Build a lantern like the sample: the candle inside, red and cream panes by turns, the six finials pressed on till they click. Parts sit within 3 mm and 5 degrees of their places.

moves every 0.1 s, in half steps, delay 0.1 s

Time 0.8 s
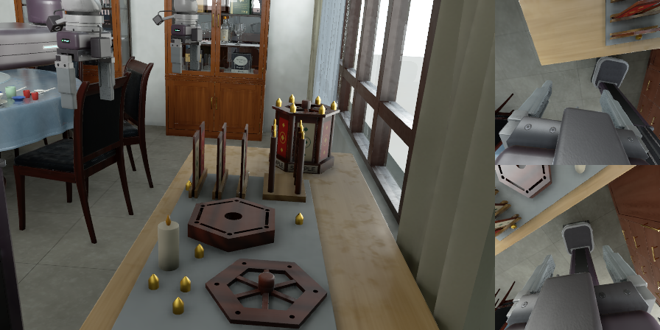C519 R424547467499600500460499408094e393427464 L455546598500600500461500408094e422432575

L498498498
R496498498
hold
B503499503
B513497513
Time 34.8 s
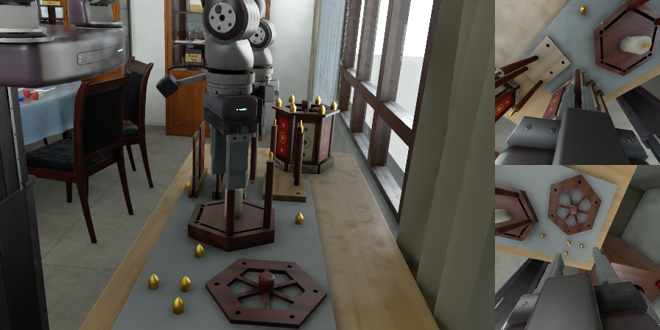C519 R493561411500600500536500407058e463442421 L506571513501600501419501441015e473453520

L440496403
L438498403
L438500403
L438500403
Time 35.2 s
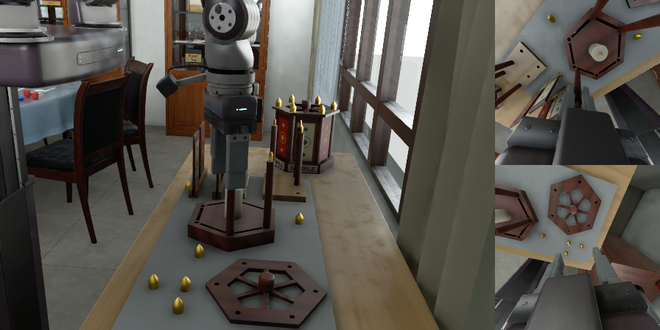C519 R493561411500600500536500407058e463442421 L493571493501600501419501441015e466451507

L440500405
L445502412
L455506431498500500500
L467510450
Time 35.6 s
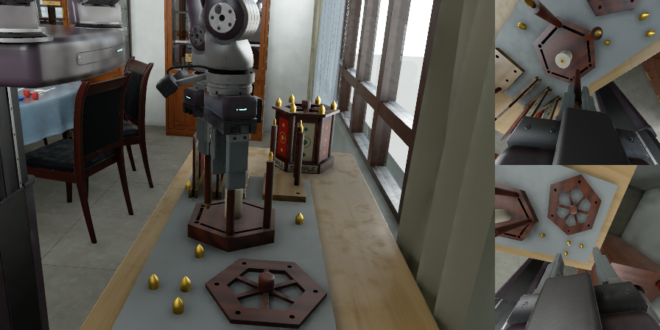C519 R493561411500600500536500407058e463442421 L481571474501600501419501441015e457451494

L482510476
L493506493
L498502502
hold
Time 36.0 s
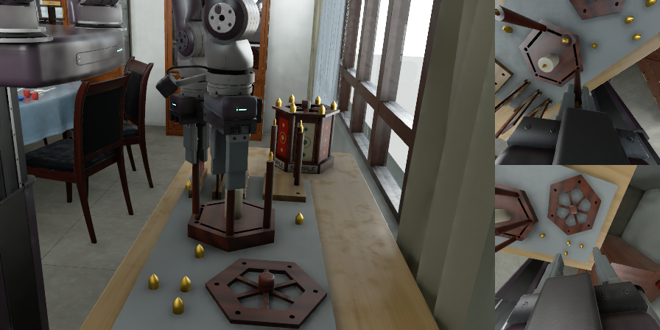C519 R493562411500600500536500407058e463442421 L477573467501600500419501441015e455453489

hold
hold
hold
L500500500
L502504498
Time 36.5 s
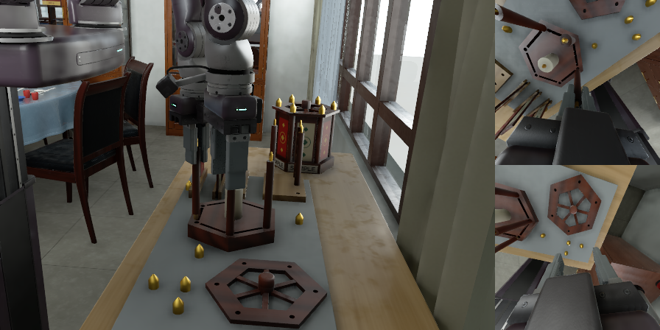C519 R493561411500600500536500407058e463442421 L477573467501600500419501441015e455453489

L504506498
L502506500
L500506502
L498508504
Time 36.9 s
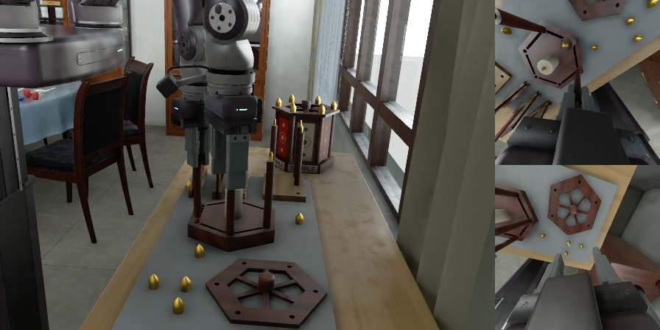C519 R493562411500600500536500407058e463442421 L478574466500600500419500441015e456455489

L498508502
L498510502
L498508502
L498508502
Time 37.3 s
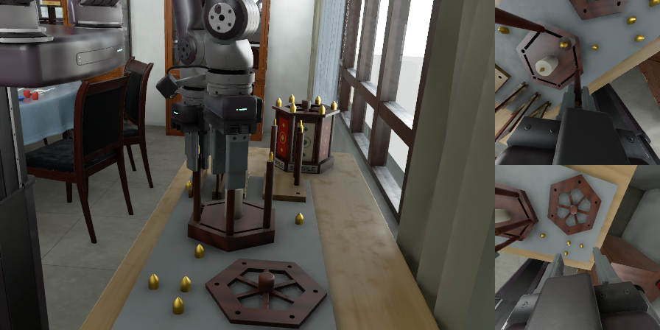C519 R493561411500600500536500407058e463442421 L478577466500600500419500441015e456457488

L498506502
L498504502
L498502502500502500521
hold
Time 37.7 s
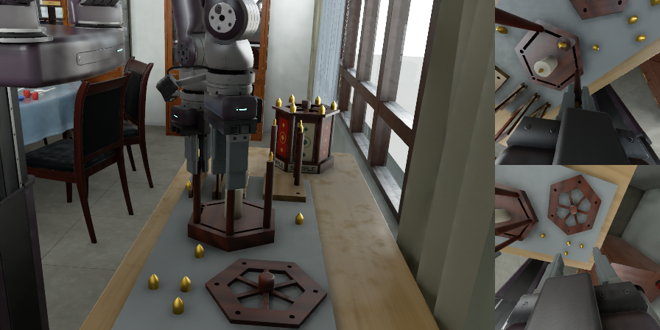C519 R493561411500600500536500407058e463442421 L478578466501600500419501441015e456458487

hold
L500498504
hold
hold
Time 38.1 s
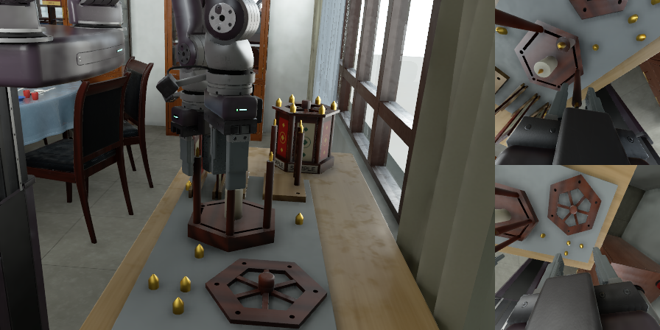C519 R493562411500600500536500407058e463442421 L478578466500600500419500442036e456458487

L498498502
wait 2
L498474502
L500446504498500500500
L505428509
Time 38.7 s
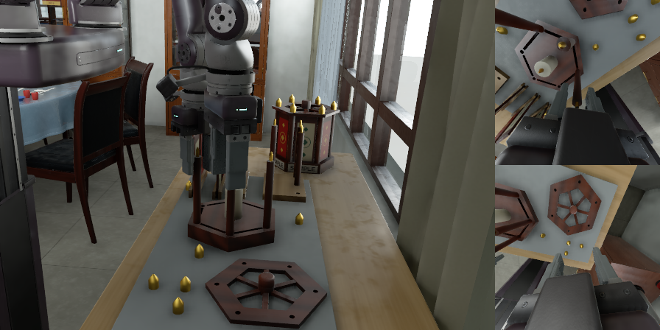C519 R493562411500600500536500407058e463442421 L478577466500600500419500442036e456457488

L512426519500500502504
L528440537500502502500
L544460555500504500500
L557480570500506500500
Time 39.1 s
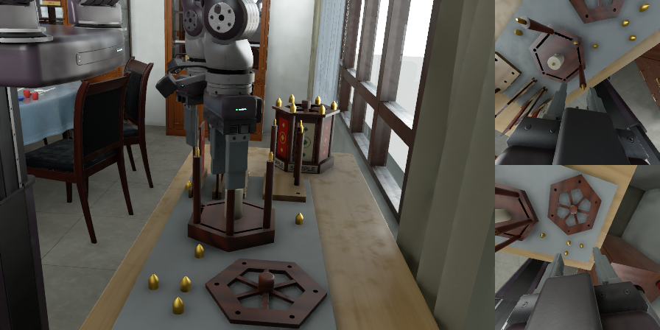C519 R493561411500600500536500407058e463442421 L481563470500600499418500442040e455446495

L566490579502506500500
L568498584502508500500
L565500585500508500500
L567502586500506498500
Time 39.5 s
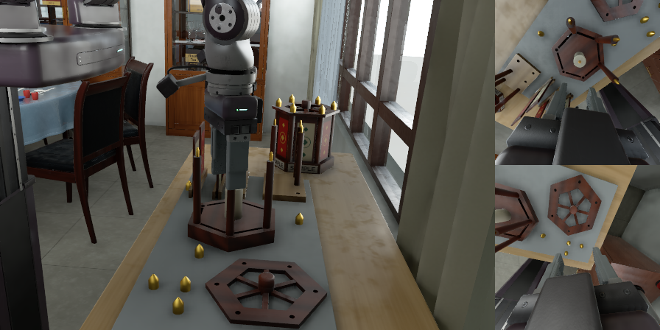C519 R493562411500600500536500407058e463442421 L494560485499600499416499446040e462445505

L565506585502506498500
L567506586502506498500
L567508586500506498500
L568508584500508498500
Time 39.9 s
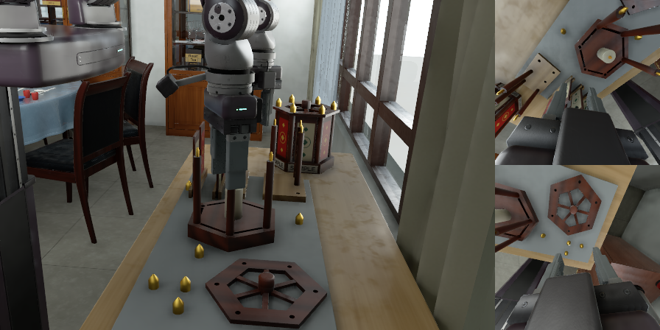C519 R493561411500600500536500407058e463442421 L509561502499600499413499450040e470448515

L568508584502508498500
L568508584502506498500
L566510583500504498500
L564510581
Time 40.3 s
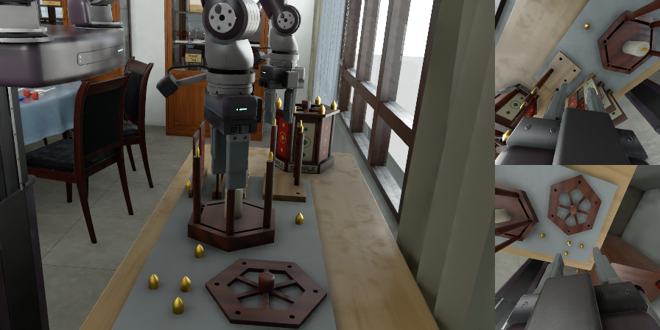C519 R493561411500600500536500407058e463442421 L523563519499600499411499454040e477454526

L560510577502502498500
L548510561
L535510546
L519508526
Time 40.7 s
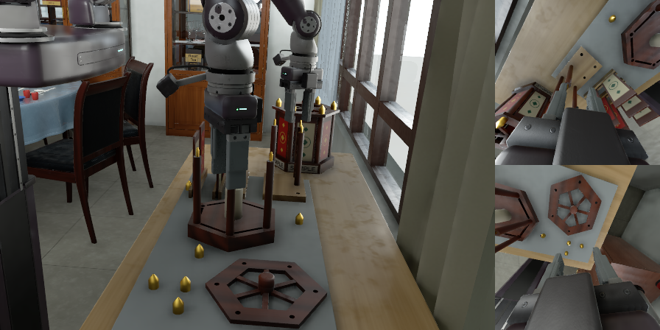C519 R493561412500600500536500407058e463442421 L535566534499600499410499456040e483463534

hold
hold
L498498500500500498500
L498500500
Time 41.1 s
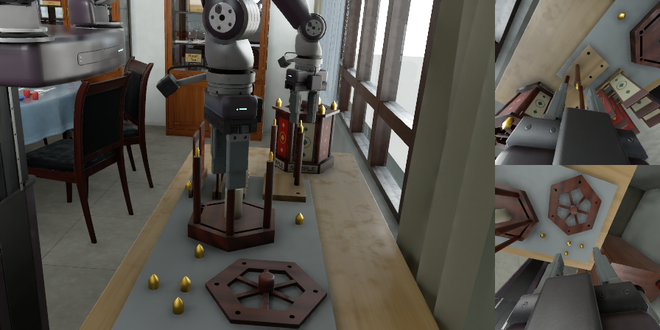C519 R493561412500600500536500407058e463442421 L538567537500600500410500456040e484466536

hold
L498502500
L498516500
L498534500502500498500
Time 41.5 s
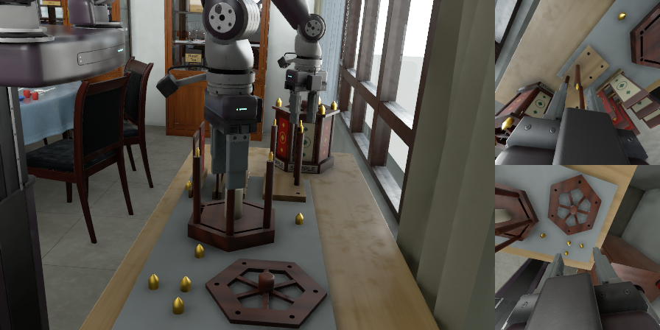C519 R493561412500600500536500407058e463442421 L538567537500600500410500456040e484466536

L498550500
L498556500
L498550500
L498536500
